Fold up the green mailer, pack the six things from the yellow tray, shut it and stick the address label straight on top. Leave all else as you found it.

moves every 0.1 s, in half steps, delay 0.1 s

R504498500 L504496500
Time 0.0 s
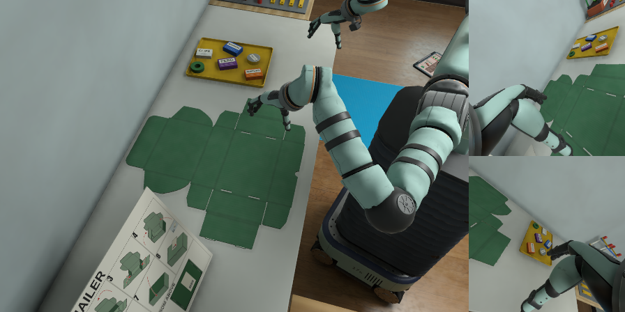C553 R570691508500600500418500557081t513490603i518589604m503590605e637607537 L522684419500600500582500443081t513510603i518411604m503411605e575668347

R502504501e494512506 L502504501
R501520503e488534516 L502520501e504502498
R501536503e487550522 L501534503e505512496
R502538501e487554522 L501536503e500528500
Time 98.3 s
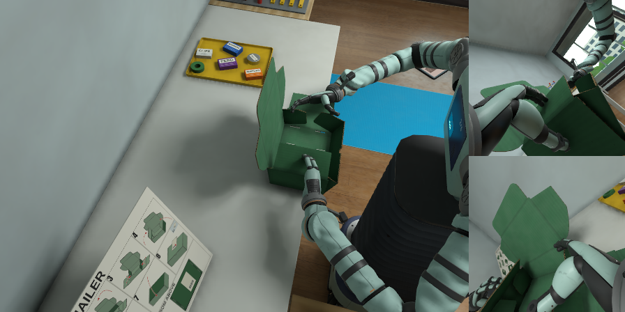C553 R564731466477502403403510523081t513469589i518610590m505611591e664722531 L552734413494567574506574433073t512503605i518418605m503418605e596720306

R513510494502498508500m497500500
R511512497502498513500m496500500
R508512498502498513500
R505510499501500510500m495499500
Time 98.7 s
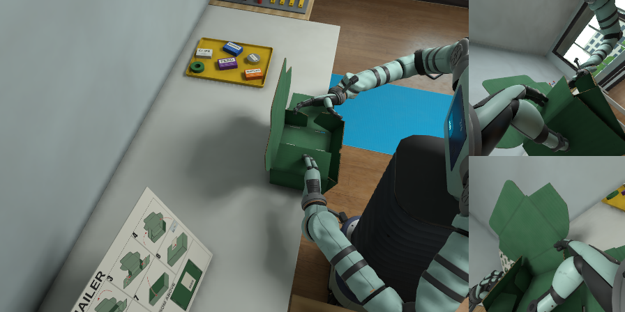C553 R566733465478502402402502522081t514469589i518610590m506611590e669730524 L552734413494567574506574433072t512503605i518418606m503418605e596720306

Rt498500500m495499500
Rm494499501
R500504500500500500500 Li500502500
Rt496500500
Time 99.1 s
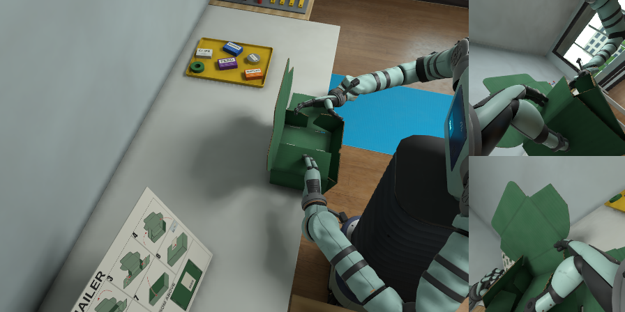C553 R567734465478502402402499522081t517469589i518610590m505611590e669731523 L552734413494567574506574433072t512503605i518419606m503418605e596720306

Rt495499500m494499500
R502502501t494499500
Rt495504504i500495504m497495504 Li500501501
R501504503t497510508i500490508m499490508
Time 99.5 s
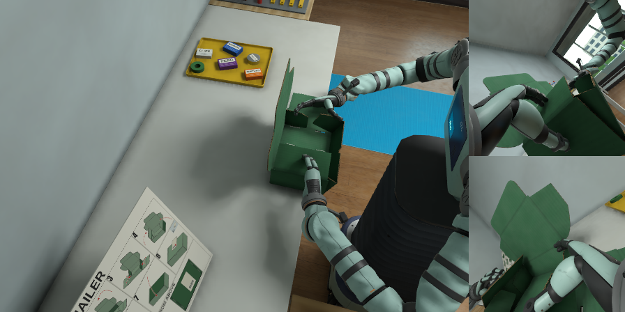C553 R567734465478502402402498522081t516468589i518610590m504610591e669731523 L552734413494567574506574433072t512503605i518418605m503418605e596720306

R500504504499502502500t497512509i500488509m499488509
R500504504i500488508m499487508
R500504504499502502500t496506504i500487508m499487508 Li500501500
Ri500488507m499488506
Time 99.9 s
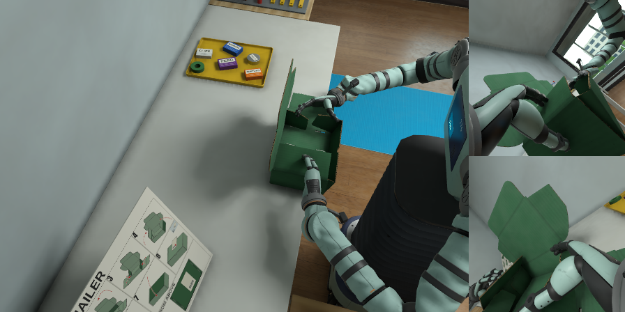C553 R566734466477502403403497523081t517479598i518599599m505600599e669732522 L552734413494567574506574433073t512503605i518418606m503418605e596720306

R501502503499502502500t495504502i500492504m498489504 Li500501499
R500502504t495505502i500494502m498494501
R500502504501500503500t495507503m498495501
R501502503500500504500t495505502
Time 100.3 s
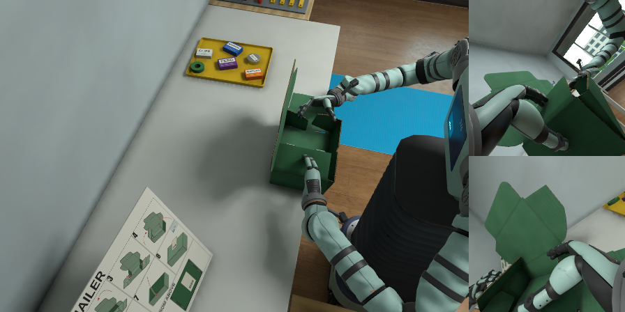C553 R565734467476502403403497524081t518486602i518587605m505589605e669733521 L552734413494567574506574433073t512503605i518418605m503418605e596720306

R499502502
R499502502t496503501
R500502504501500503500 Lm500499500
Rt496507502i500497501
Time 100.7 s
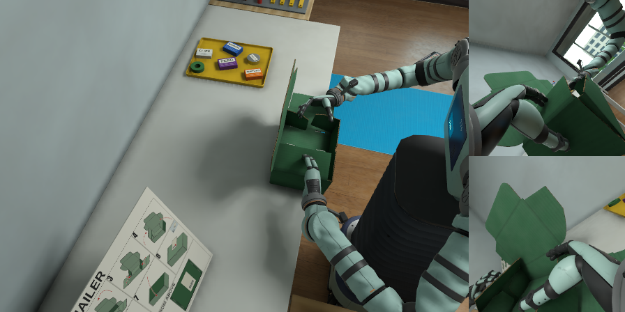C553 R565734467476502403403495524081t516491604i518586605m505586605e669734520 L552734413494567574506574433073t512503605i518418605m503418605e596720306

R498500503499502502500t497520503i500489502m499495500
R498500503t497525503i500485503m499493501 Li501501501
R498500503501502503500t498515501i500491501m499496500
Rt498501500i500501500m499499500
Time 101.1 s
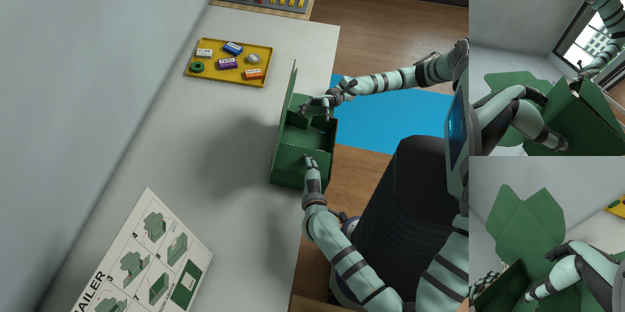C553 R565735468476502403403494524061t515506607i518577607m505582606e669735519 L552734413494567574506574433073t512503605i518418605m503417605e596720306

R499502502t498491499i500506499m499502499
Rt498489499i500507499
Rt498490499i500506499
Rt498491499m498503500
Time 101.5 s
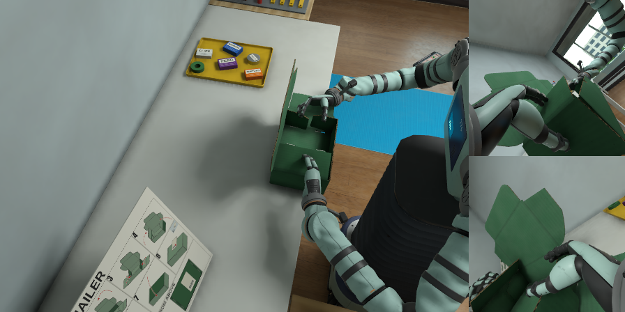C553 R564735468475502403403492525061t515506607i518578607m505581605e669735518 L552734413494567574506574433073t512503605i518418605m503417605e596720306

R502502501499502502500t497493499i500503499
Rt497494499 Li500501500
R502502501500500500500i500502500
Rt497496499m499503500
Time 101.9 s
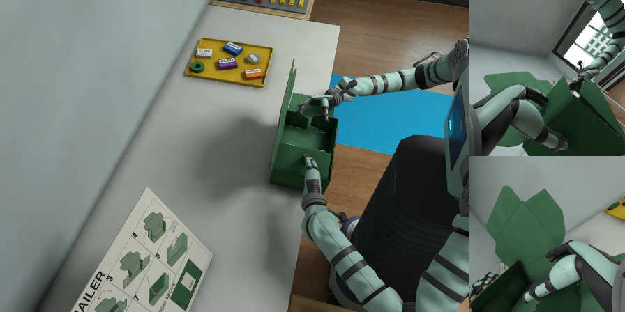C553 R564735468474502403404492525071t516499606i518583606m505582606e669735518 L552734413494567574506574433073t512503605i518418605m503417605e596720306

hold
hold
L497508512487506499500t500495500i500506500m500505500
Rt496498499m498501499 L494518522475510499500
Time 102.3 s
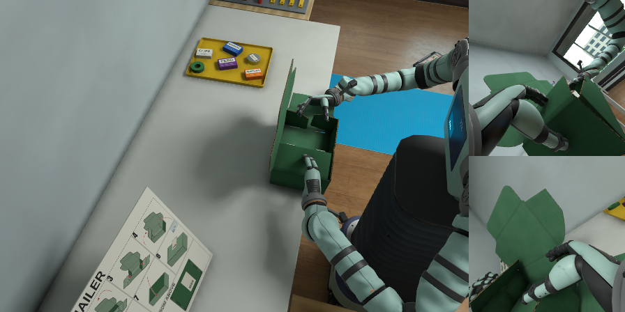C553 R564735468475502403404492525073t516498606i518584606m505583606e669735518 L552735413495568573505573432073t512503605i518418605m503417605e593718307

Rt496499499i500499500 L493518519469512500500
Rt496500500 L494514510469512500500t500501500i500501500m499500500
R502498501t496498500 L494514506471510501500t500493501i500504501m500501500
R502496501t496497499m498502500 L497514505471510501500t500492501i499506501m500503500
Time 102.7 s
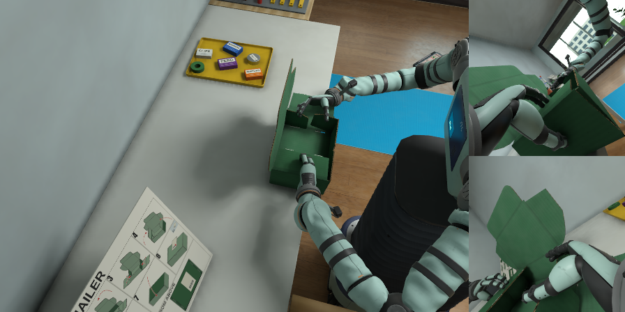C553 R564735468475502403404492525071t517499606i518583606m505583605e669735518 L551739416500580559499559420065t513500605i518423605m503422605e584710309

R502494501t497497499i500501500 L497514505471512501500
R502492501t498497499 L497516505470510503500e457454528
L495516504470510503500i500503500
Rt499498500 L496516502470510503500m500501500
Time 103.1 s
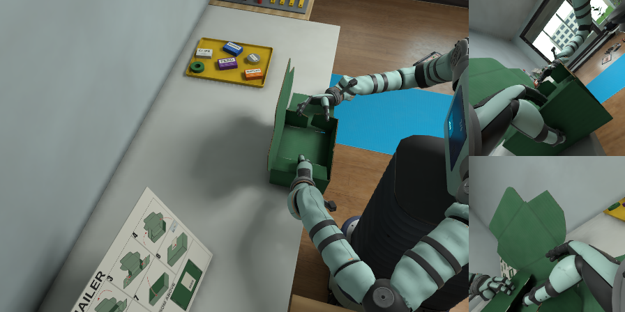C553 R564734469475502403404492525075t514497605i518584606m504584605e669735519 L550743417503591541492541409056t513494605i517426606m503424605e575700313

Rt499497499i500501499m500501500 L497514501473510502500
L498512499476510504500t500498499i500503500m500502500
Rt500499500 L498512499479510504500
Ri500501500m499501500 L497510498482510503500t500498499i500503500m500502500
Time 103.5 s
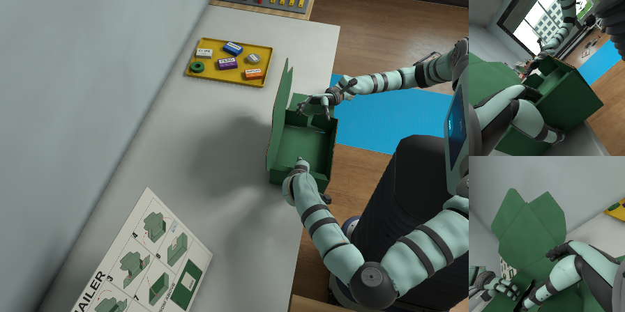C553 R564734469474502403404492525079t513493604i518584605m504585605e669735519 L549747416504598522484522404053t513492605i518427606m503425605e569694319

R501498498 L497508498484510504500t500496500i500506500m500504500
Rm499500500 L498506496488508504500t500496500m500504500
Lt500496500i500506500m500504500
L501498498t500496499i500506499m500504499
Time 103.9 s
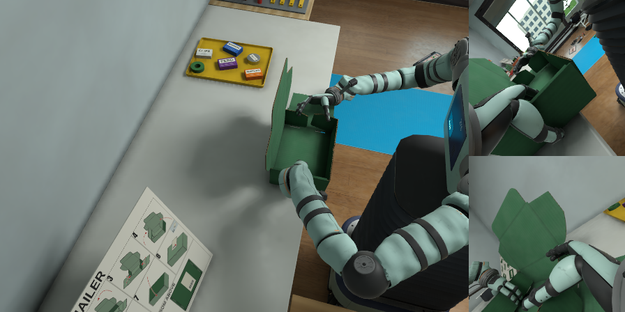C553 R564734469474502403404492525080t513493604i518585605m504586605e669735519 L548749416502600509476510403045t513487605i518431606m503429605e565692323

Lt500496499i500507499m500504499
Lt500496499m500504499
Rm499499500 Lt500495500i500506500m500504501
Lt500494499i500507499m500504500
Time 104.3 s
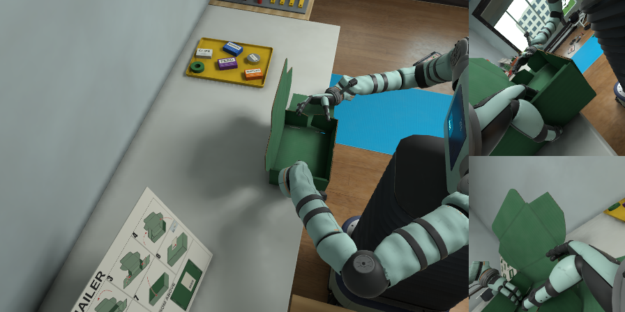C553 R564734469474502403404492525080t513493604i518585605m504586605e669735519 L548749415502600509476510403038t513484604i518435605m504433604e565692323

L504496498t501493499i500507499m500504500
Lt501490498i500508499m500504499
R504496498 L501498498498502499500t501490498i500508499m500504499
L500498496496502500500t501489498i500508499m500504500
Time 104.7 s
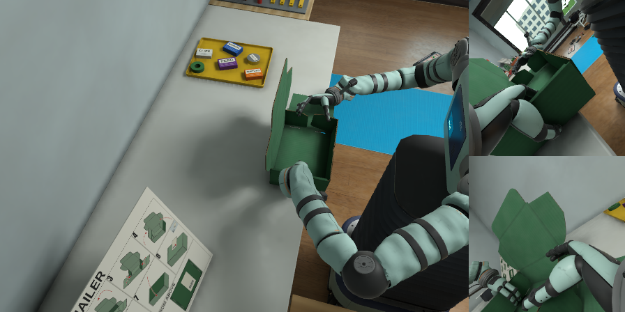C553 R564734469474502403404492525079t513493604i518585605m504585605e669735519 L548749415502600509477509403032t513482604i518438605m504437605e566692323

L500496496t500489498i500508499m500504500
L501496494502500501500t500489498i499509498m500504500
L500496493504500500500t500488497i499511498m500505499
L500494493505500499500t501486497i499512498m500506499
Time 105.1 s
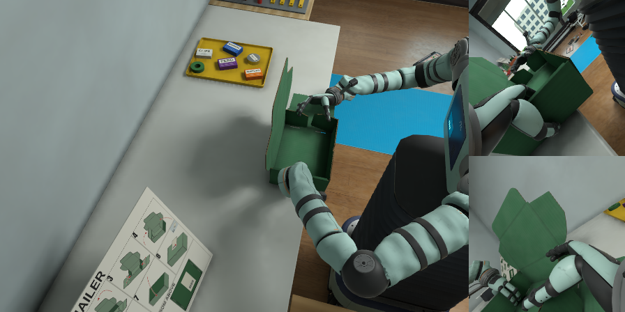C553 R564733468474502403404492525079t513493604i518585605m503585605e669735519 L548749414502600508476508403025t513478603i518441605m504440605e566692323

L500492493505500499500t501485496i500512497
L501494491508500498500t502484495i500513496m500506498
L501494494508500498500t502482495i500515496m500507498
L500494496t502481494m500508498
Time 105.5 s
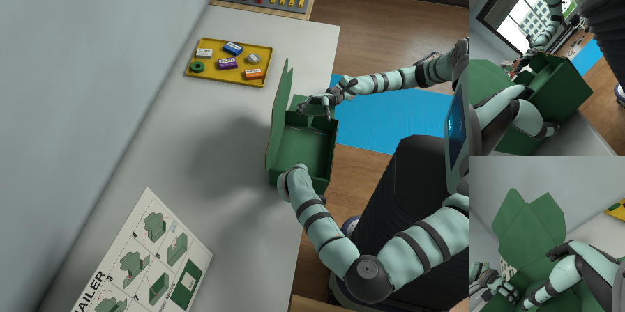C553 R564733468474502403404492525079t513493604i518585605m503585605e669735519 L548749413503599513476513404023t513477604i518442605m503441605e567693320

L502496497503500499500t502480494i499515496
Lt502479493i499517495m500509497
Lt502479492i499517494
Lt502478492i500517494m501509497
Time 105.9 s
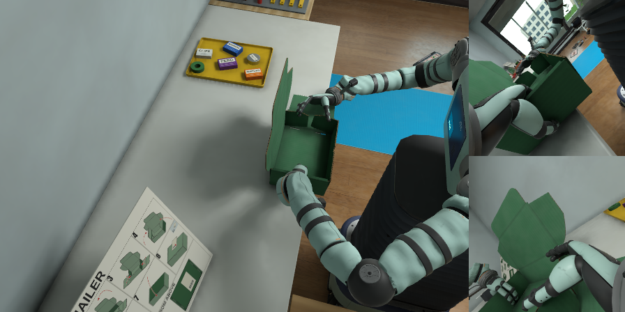C553 R564733468474502403404492525079t513493604i518585605m503585605e669735519 L548748412504599515476516404017t513474603i517445605m503444605e568693319

Lt502478492i500517494
hold
Rm500500501 Lt502477490i498516493m500508497
R503498499 Lt502479491i498515494m500507498
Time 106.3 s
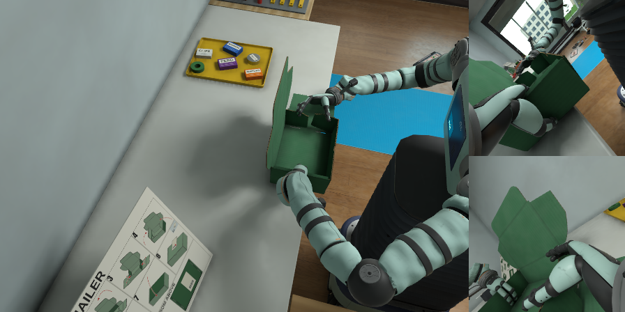C553 R564733468474502403404492525079t513493604i518585605m503585605e669735519 L548748412504599515476516404004t513468602i519452604m504450603e568693319

L503496499t503478489i498516493
Lt503477489i500517493m500508497
Lt504475487i500519491m500509496
Rm499499500
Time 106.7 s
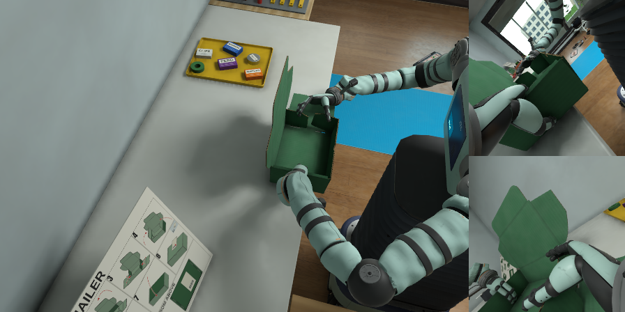C553 R564733468474502403404492525080t513493604i518585605m504586606e670735519 L548748412504599515476516404004t512467603i514452604m504451604e568693319

Rm499499499 Lt505473486i502521491m501510496
L503506499508500498500t503477488i498518492m501509496
L503514499514500497500t502481492i498514494m500507497
R503498499 L501514498510500499500t502485494i499511495m500505498
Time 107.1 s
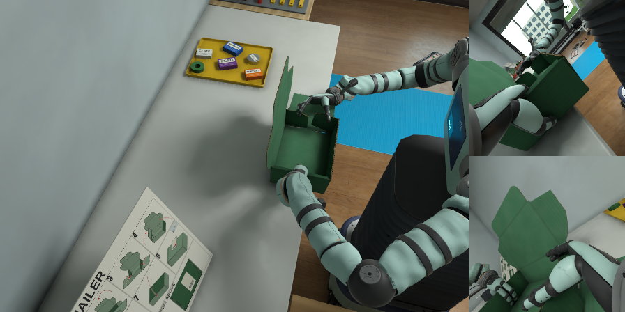C553 R564733468474502403404492525079t513493604i518585605m503585605e669735519 L548749412505598518476518405003t513468603i518452605m504451604e569695319

L501510498t501487495i498509496m499504498
L501512498t501489497i499509497m500504499
L501514498t500491497i499508497m500503499
L501514498i499507498
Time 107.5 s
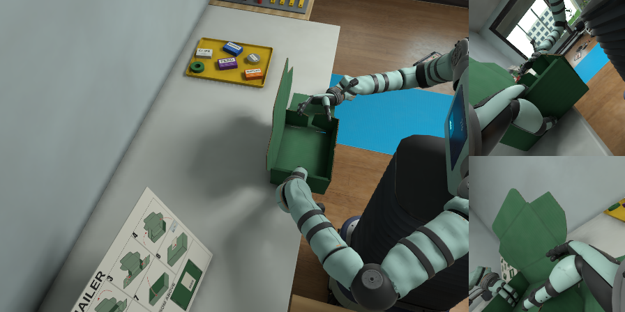C553 R565733468474502403404492525079t513493604i518585605m503586605e669735518 L548750412505597522476522405004t513469603i519452605m503451604e570697318

L501514498t501491497m500502499
hold
hold
R500478500t500495498i500505498m500506500 L503498502485500502500t500496499i499503499m500501500
R499458502503498499500m500507500 L505482503468500506500t499500500i500500499m500501500
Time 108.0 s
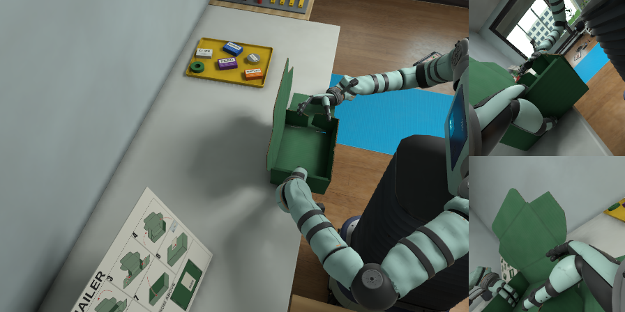C553 R565733468474502403404492525080t513493604i518585605m503586605e669735518 L548750412505598520476520405005t513468603i518451605m504450604e570697319

R503452511514492499500m500506499 L507474504467500508500t500501500i500499500m500499500
R508454521526486499500m500501499 L507472504473500509500t500501500i500499500
R509466527536482498500i500501500 L506478501484500507500t500502500i500498500m500497500
R509478527540478499500 L505488503495500501500t500502500i500497500m500497500
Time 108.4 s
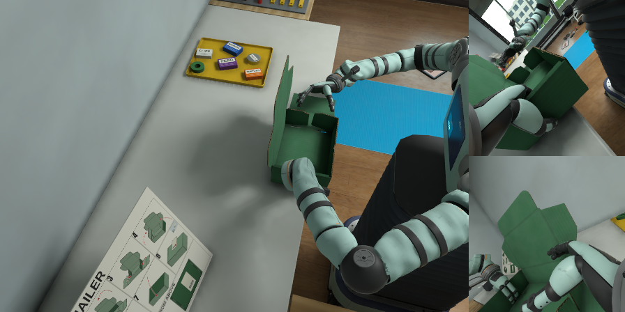C553 R565724472482516403402490517081t513489603i518590603m503591604e667724530 L549746413499600498476498403009t513471604i518450605m503449605e564687324

R508482529543478498500 L503496507t500510500i500489499m500491500
R506484529543478498500 L502498508t500517500i500485500m500486500
R507486530543478498500 L504498509t500523500i500482500m500482500
R508484529542478497500 L505500510t500519501i500484501m500483501
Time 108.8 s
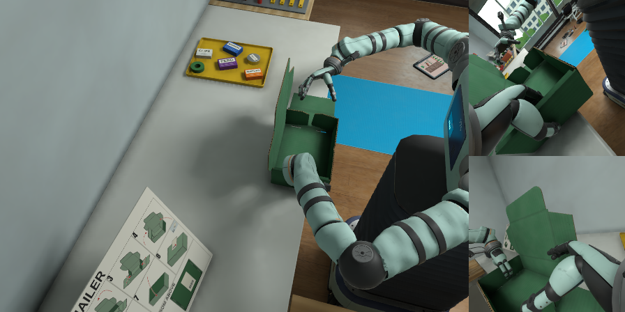C553 R567722478498546411401489497081t513488602i518591604m503591604e662706540 L549746414499600497476497403031t513482604i518438605m503439605e563686326

R507486523535482496500 L506500509t500511500i500489500
R508490517531484500500 L505502508
R516494512527482509500e494472506 L505504508t500501500m500498500
R526498511529478518500 L505508508
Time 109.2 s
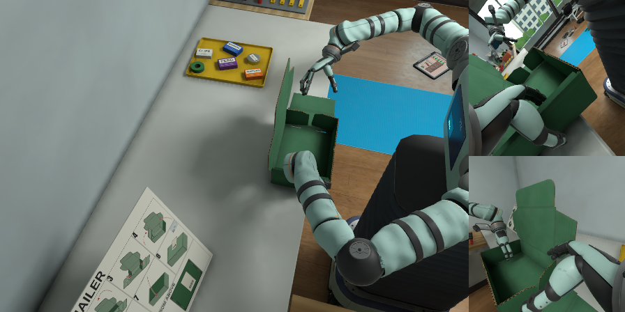C553 R569721484509568427402492480081t513488602i518591604m503591604e658694544 L550747417499600497476497403059t513496604i518425605m503425606e562687327

R535502512534474525500 L504512505
R540502515537470527500 L502516501
R540504515537470527500 L501516498
R539506517537470527500 L501520498
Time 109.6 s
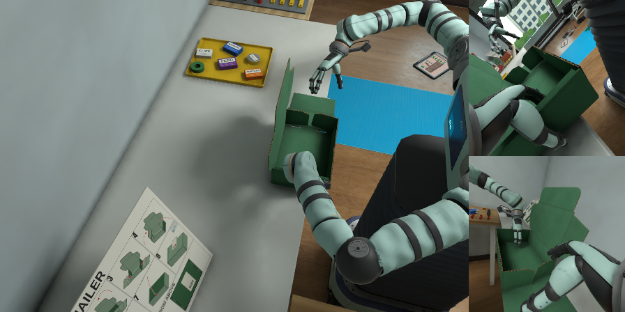C553 R578723488506588452413481455081t513488602i518591604m503591604e663688545 L550749417499600497476497403061t513498604i518424605m503424605e562688329

R539506517537468527500 L502522501
R541506518537468527500 L500510500
R549512527533472527500 L501510498
R557522541527478526500
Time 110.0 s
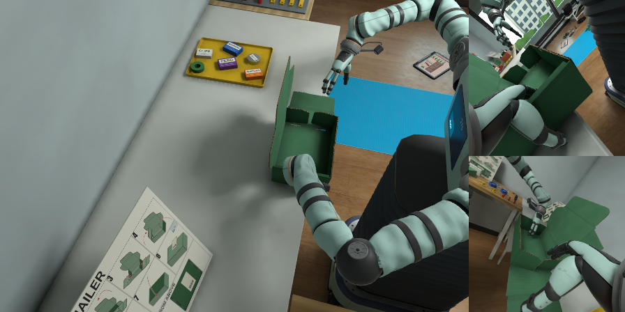C553 R585725493495597475428479433081t513488602i518591604m503591604e669685545 L550751418500600498476498403059t513497604i518425605m504426605e563690329

R561536558511488521500 L501510498i499499500m499497501
R563546573495498516500
R565554582488504512500
R562560575486506512500 Lm499496501
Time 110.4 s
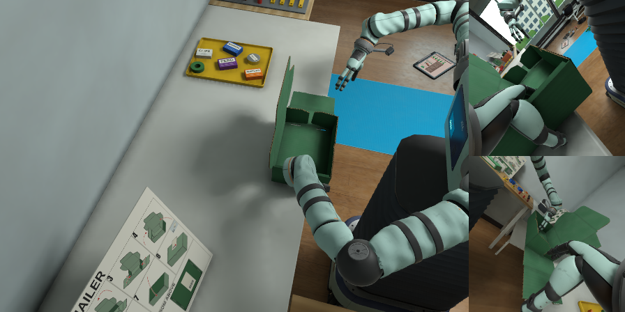C553 R600735509480596478437471428081t513488602i518591604m503591604e693691540 L550751418500600499476499403059t513497604i518425605m503426605e563690329

R547572557483506513500
R530586535482504515500 Li500498500
R512590514483502513500 Lm500495501
R496586500487500511500
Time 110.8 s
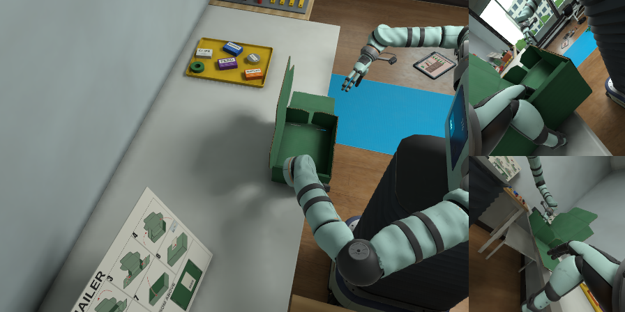C553 R607751518470590468439456434081t513488602i518591604m503591604e700705532 L550751418500600499476499403059t513497604i518425605m503426605e563690329

R481568489493500508500 Lm500494502
R470548480
R465522469500502500500 Li499498501
R466498463
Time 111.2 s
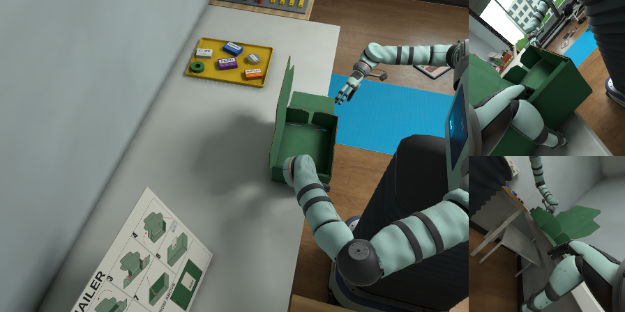C553 R601764513466586463441450437081t513488602i518591604m503591604e694721525 L550751418499600499476499403059t513497604i518424605m504426605e563690329

R474474470500500500500 Lm499493501
R479456480497498501500 Lm499494501
R486442489496498502500m500501500
R492434493495498504500 Lt500497500i501499500m500499501
